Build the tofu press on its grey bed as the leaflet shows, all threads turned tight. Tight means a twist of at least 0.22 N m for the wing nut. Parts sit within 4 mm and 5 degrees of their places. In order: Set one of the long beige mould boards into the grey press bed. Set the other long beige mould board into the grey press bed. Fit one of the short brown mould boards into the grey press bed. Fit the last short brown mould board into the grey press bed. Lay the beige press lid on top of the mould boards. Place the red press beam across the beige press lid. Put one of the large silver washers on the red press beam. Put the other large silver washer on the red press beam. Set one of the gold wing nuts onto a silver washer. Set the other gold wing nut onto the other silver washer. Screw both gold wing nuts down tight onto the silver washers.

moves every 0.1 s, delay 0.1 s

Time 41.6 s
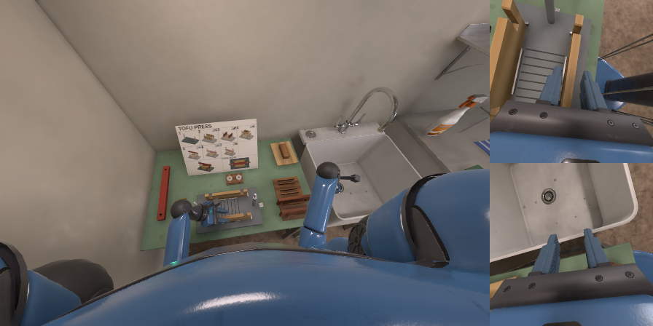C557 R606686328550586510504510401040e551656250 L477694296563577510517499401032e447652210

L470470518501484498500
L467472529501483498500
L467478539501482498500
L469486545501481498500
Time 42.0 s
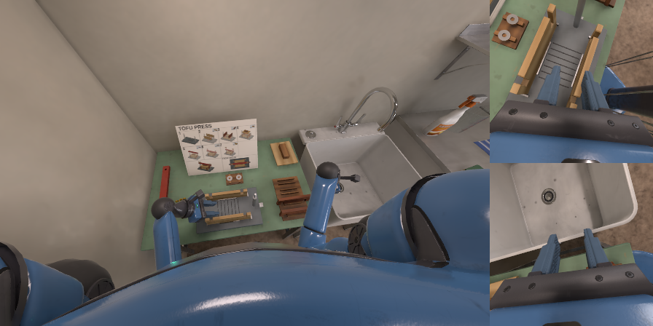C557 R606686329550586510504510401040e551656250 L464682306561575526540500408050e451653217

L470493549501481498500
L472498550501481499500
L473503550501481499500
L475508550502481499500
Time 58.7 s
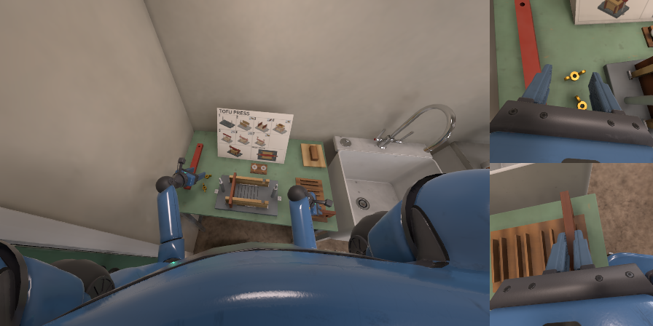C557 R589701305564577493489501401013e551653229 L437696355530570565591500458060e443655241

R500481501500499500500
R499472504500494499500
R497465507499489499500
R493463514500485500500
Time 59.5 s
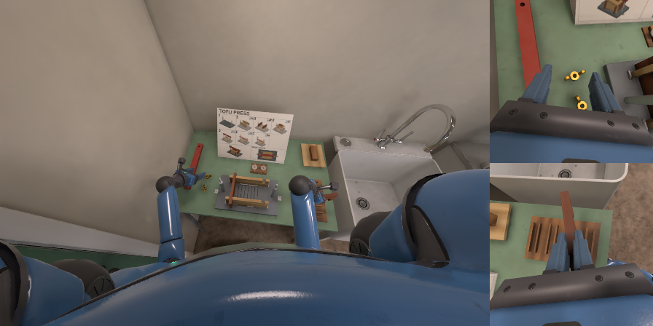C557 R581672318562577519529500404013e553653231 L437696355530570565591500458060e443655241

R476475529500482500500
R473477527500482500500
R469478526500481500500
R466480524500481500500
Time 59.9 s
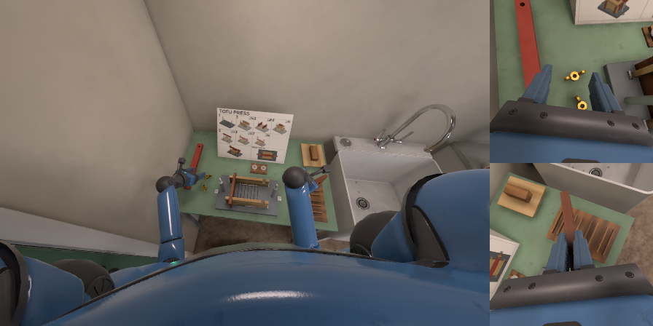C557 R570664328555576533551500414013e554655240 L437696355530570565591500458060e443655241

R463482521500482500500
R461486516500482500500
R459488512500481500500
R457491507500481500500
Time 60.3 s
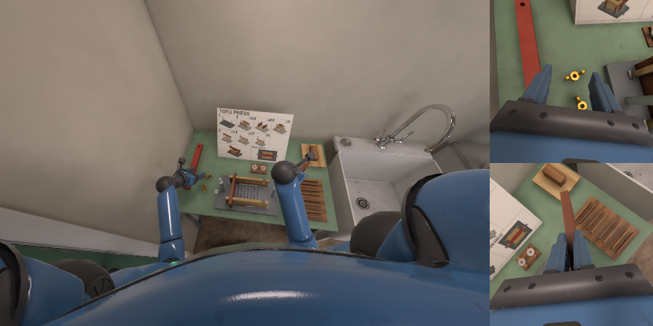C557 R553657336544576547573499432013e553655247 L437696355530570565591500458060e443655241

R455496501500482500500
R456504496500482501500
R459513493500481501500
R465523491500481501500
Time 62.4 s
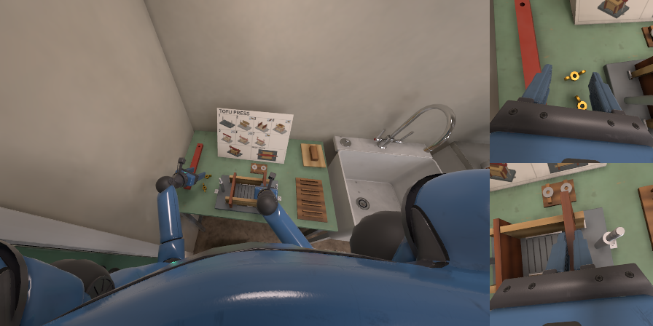C557 R523691332507576564599500489013e567652230 L437696355530570565591500458060e443655241

R500515499499500500500
R500518500
R500515500
R500510499
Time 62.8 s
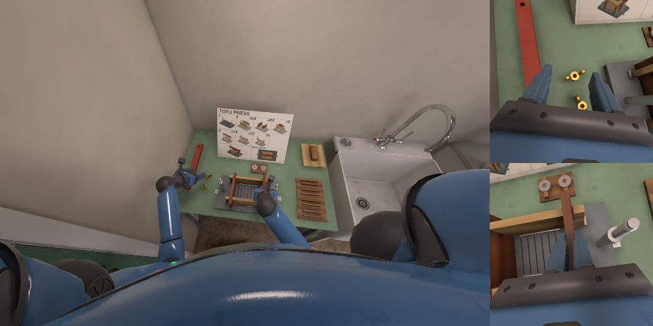C557 R523698332507577564599500489013e567652230 L437696355530570565591500458060e443655241

R500505499
hold
hold
R500501500500500500515
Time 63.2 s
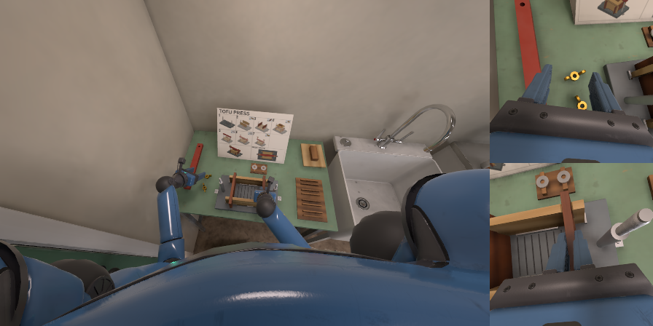C557 R523699332507577564599500489013e567652230 L437696355530570565591500458060e443655241

hold
hold
hold
hold
hold
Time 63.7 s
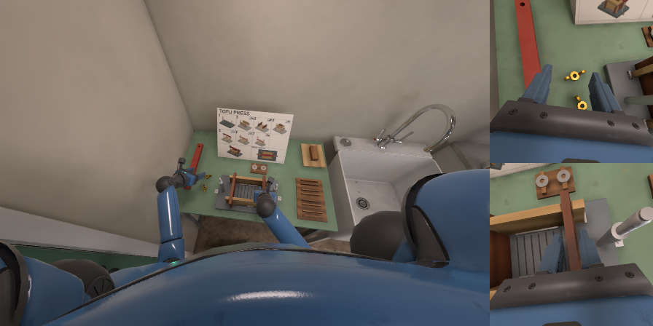C557 R523700332507577564599500489028e567652230 L437696355530570565591500458060e443655241

R500498499
R499495497
R499492493
R499488490
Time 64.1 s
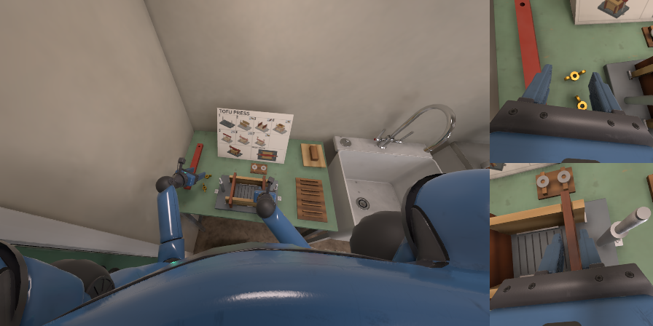C557 R523698330507577564599500489028e568651230 L437696355530570565591500458060e443655241

R500483486500508507500
R500477482500523519500
R504473482500534527536
R510471484500538530500
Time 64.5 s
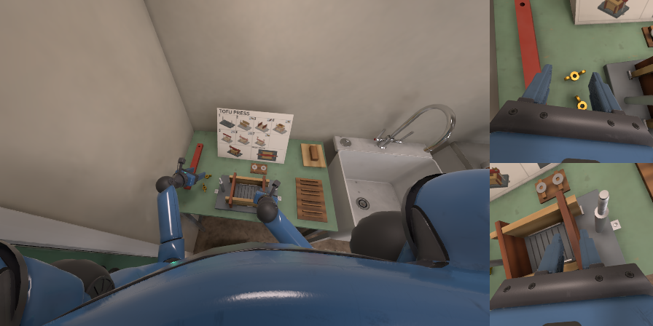C557 R524687322506579561584529454028e573650227 L437696355530570565591500458060e443655241

R518472490500540531500
R525476498500541530500
R530481506501541530500
R532487510501541529500
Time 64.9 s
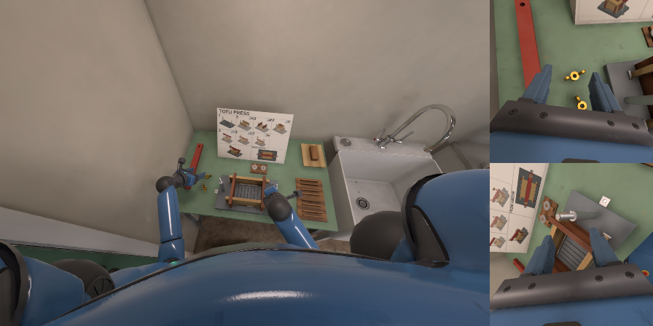C557 R534678322506581558531554422064e569648220 L437696355530570565591500458060e443655241

R533491513501541528500
R533494516501541528500
R533496518501542528500
R533498519502542528500
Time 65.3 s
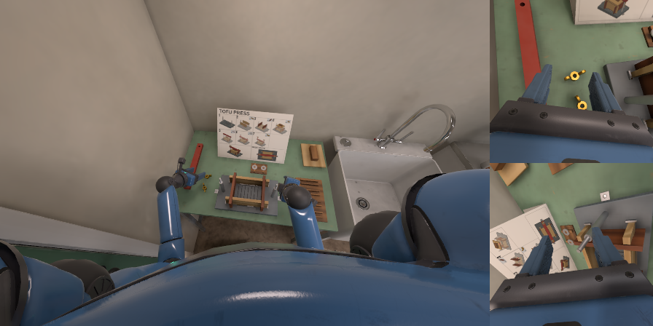C557 R548675328505583555456551426064e556650221 L437696355530570565591500458060e443655241

R533500519502542527500
R533502519502542527500
R532502520503542527500
R531503521503542527500
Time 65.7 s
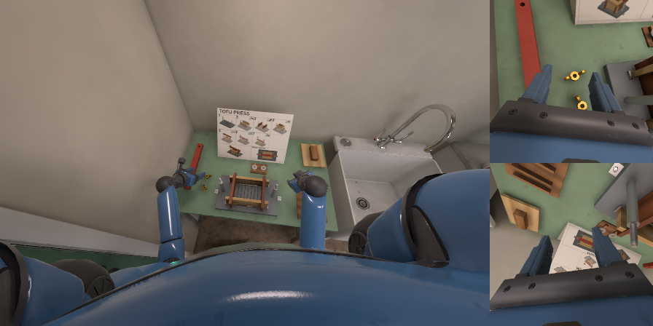C557 R563675337505584554406522475064e548653231 L437696355530570565591500458060e443655241

R531504521503542527500
R531505522504542527500
R530506522504542527500
R529507523505542527500
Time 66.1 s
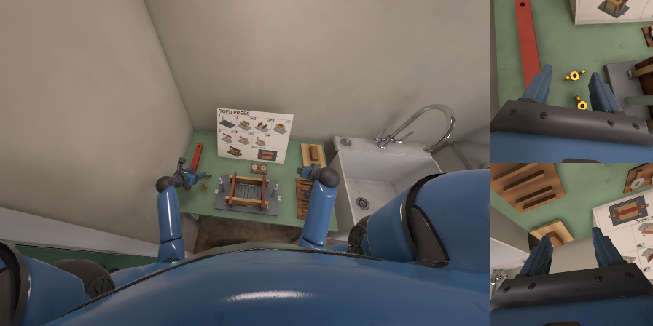C557 R576678347505583555409481537064e549655243 L437696355530570565591500458060e443655241

R528507524506542528500
R528508524506541528500
R527509525506541529500
R525510526507540530500
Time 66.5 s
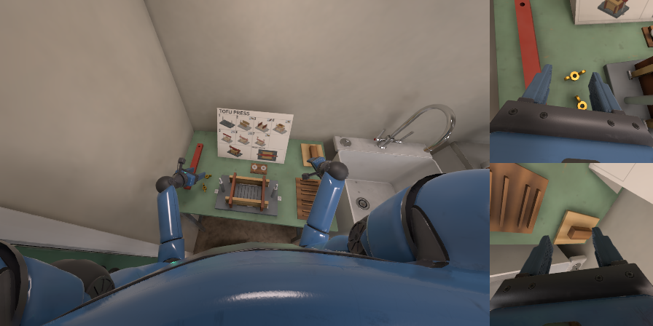C557 R588682358505581559464447576064e553656254 L437696355530570565591500458060e443655241

R524511526507540530500
R523512527507539530500
R521513528507539531500
R519515529508538532500
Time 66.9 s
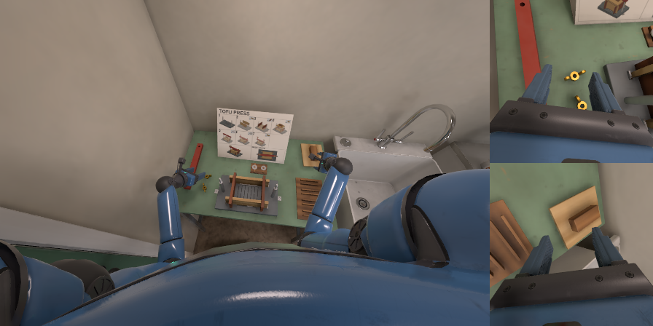C557 R599687370505577564538440570064e558655264 L437696355530570565591500458060e443655241

R516516529508538532500
R514518529508537533500
R510519530509536534500
R507520530509535535500
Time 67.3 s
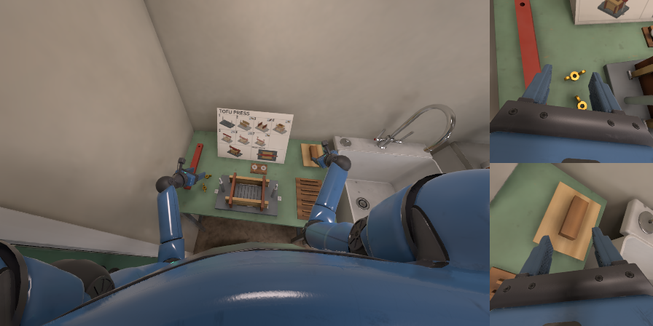C557 R605695384505571570591468526064e563652273 L437696355530570565591500458060e443655241

R504518525507529529500
R502514517505519520500
R500509510503510511500
hold
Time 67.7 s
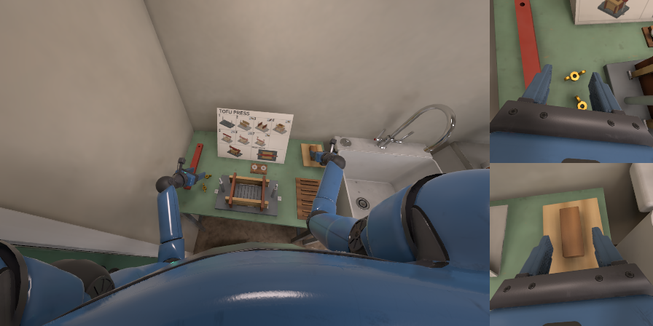C557 R607702392505567574600500493064e566650279 L437696355530570565591500458060e443655240

hold
R499499499500500500500
hold
R500500500
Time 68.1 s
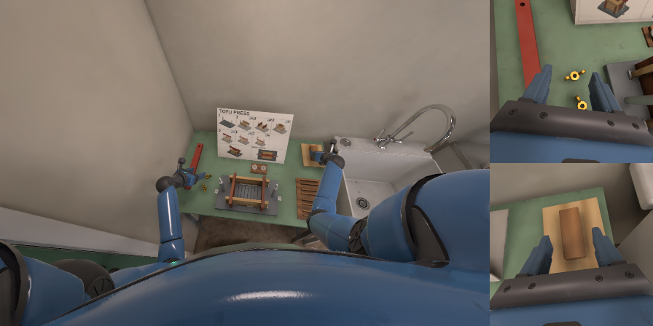C557 R606701392505567574600500493064e566650279 L437696355530570565591500458060e443655241

R500502503
R500505507
R500509512501500499500
R501511515
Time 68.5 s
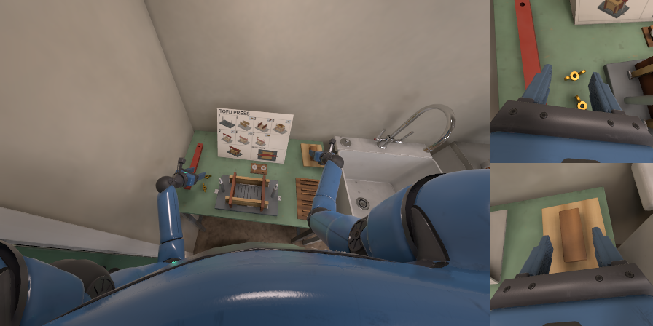C557 R606704395505567574600500493064e567649282 L437696355530570565591500458060e443655241

R501512515
R501510513
R500507508
hold
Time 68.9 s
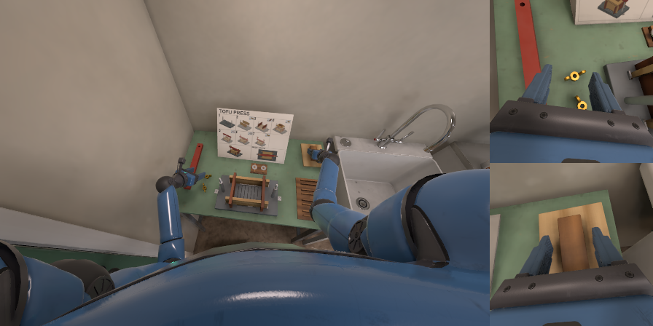C557 R607709401506567574600500493064e570646288 L437696355530570565591500458060e443655240

hold
R500499499500500500460
R500500500500500500460
R500500500500500500460
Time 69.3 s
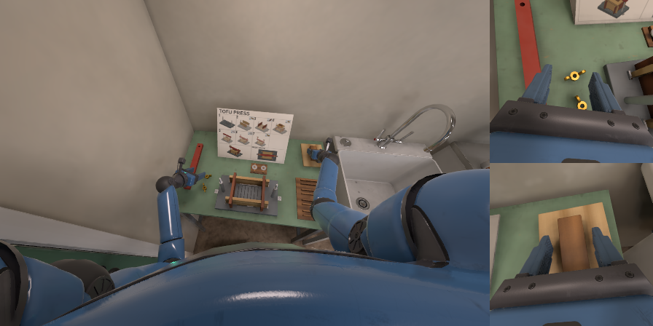C557 R607709401506567574600500493064e570646289 L437696355530570565591500458060e443655241

hold
R500500500500500500460
R500500500500500500460
R500500499500500500490
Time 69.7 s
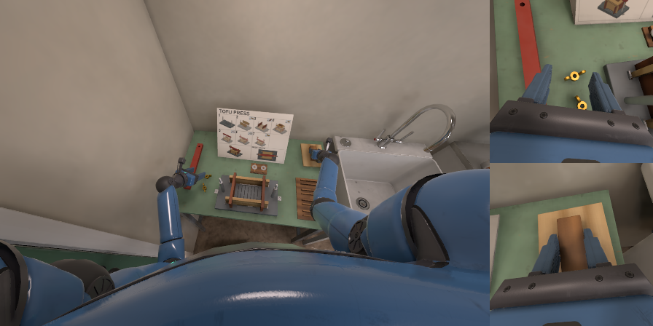C557 R607709401506567574600500493040e570646289 L437696355530570565591500458060e443655241

R500500499500500500490
R500499500500500500490
R500495500
R499488499
R495480494
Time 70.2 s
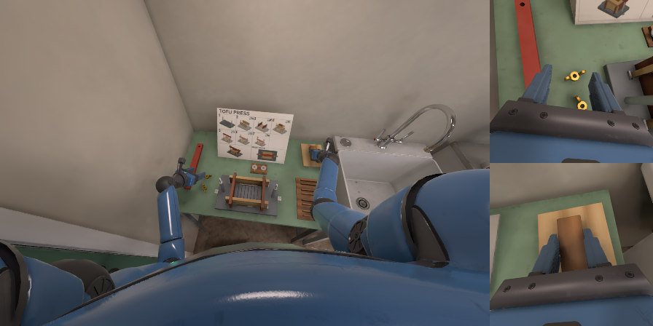C557 R606707400505567574600500493040e569646287 L437696355530570565591500458060e443655240

R490476486
R480472476500496500500
R472470470501491500500
R468470468501487500500
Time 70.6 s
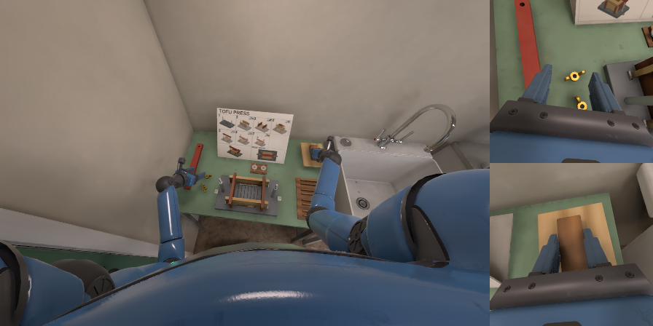C557 R599695391501567574600499499040e563652275 L437696355530570565591500458060e443655240

R465472468500483501500
R463473469500481500500
R461473470501481500500
R459473471501481500500
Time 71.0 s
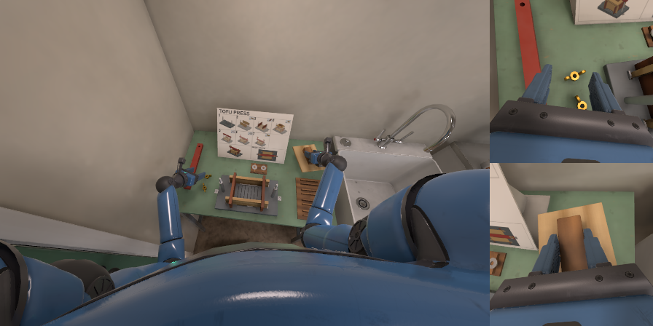C557 R585685379484567572598499522040e558655264 L437696355530570565591500458060e443655241

R458474472501481500500
R457474473500481501500
R456474474500481501500
R455475475501481500500
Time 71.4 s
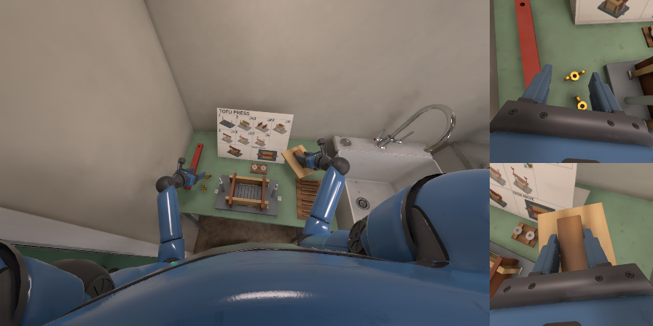C557 R567674366465567565588500548040e554655258 L437696355530570565591500458060e443655241

R455477476501482500500
R453478476500482500500
R451479477500481501500
R451482478500481501500
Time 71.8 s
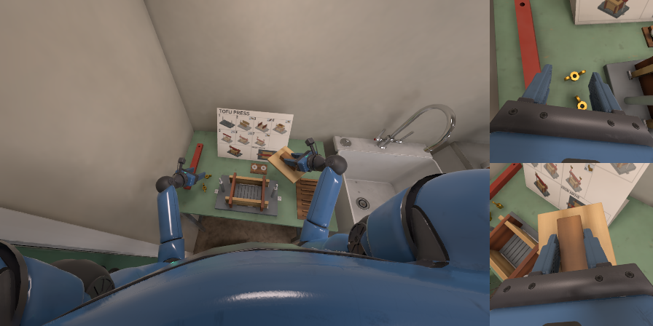C557 R547664356449567554572499569040e552656254 L437696355530570565591500458060e443655241

R450485478500481501500
R449489478500482500500
R449494477500482500500
R450503477501482501500
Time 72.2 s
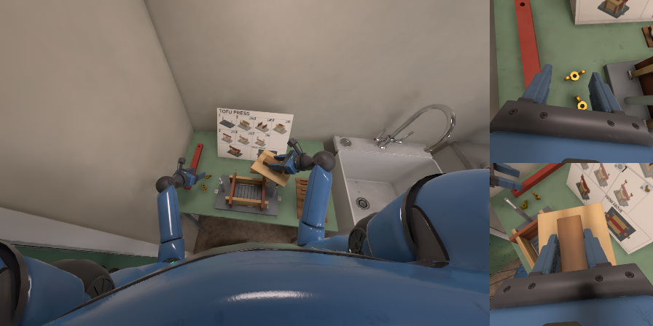C557 R525659346437568538551500586040e552656253 L437696355530570565591500458060e443655241

R452511477501482501500
R457523478500482501500
R464533480500482501500
R476539485500484501500
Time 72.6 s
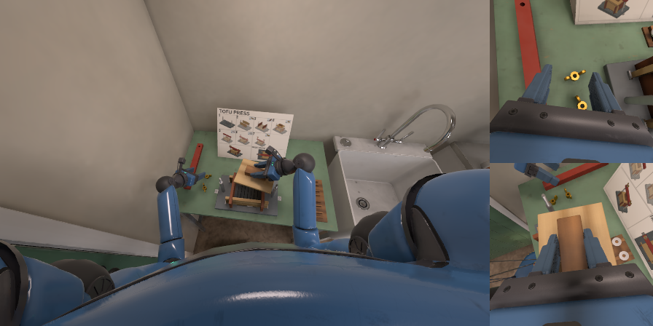C557 R506667336429567520526499597040e552656250 L437696355530570565591500458060e443655241

R486540490500487500500
R493531494500493500500
R498519497
R500509499
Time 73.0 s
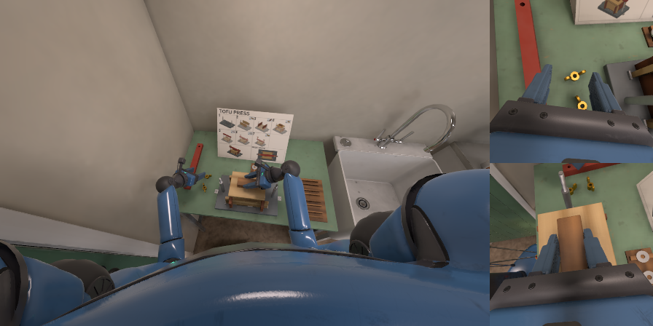C557 R500682332426567509511500599040e552656248 L437696355530570565591500458060e443655240

hold
hold
hold
R501503500
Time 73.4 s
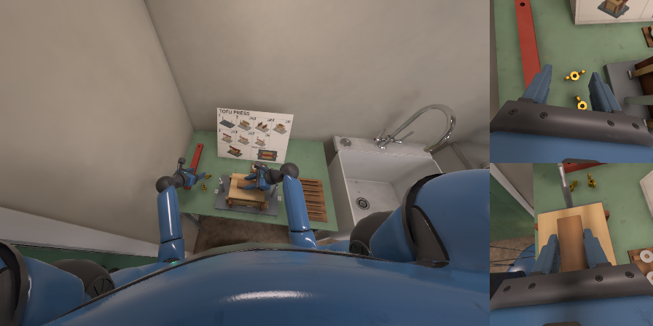C557 R500683332426567509511499599040e552656248 L437696355530570565591500458060e443655241

R501508500
R501510499
R501508499
hold
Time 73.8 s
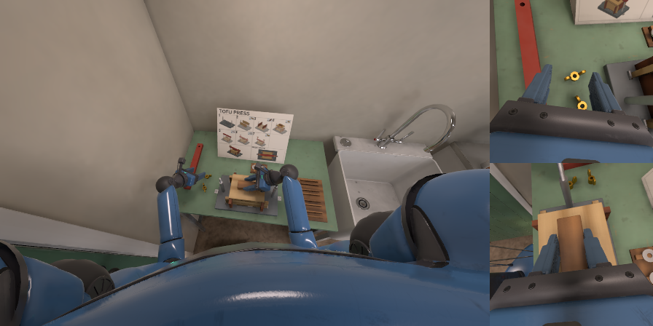C557 R500688332426567509511500599040e552656248 L437696355530570565591500458060e443655241

R500500500
hold
hold
R500500500500500500516 L496503505500498500500
L491507511501494500500
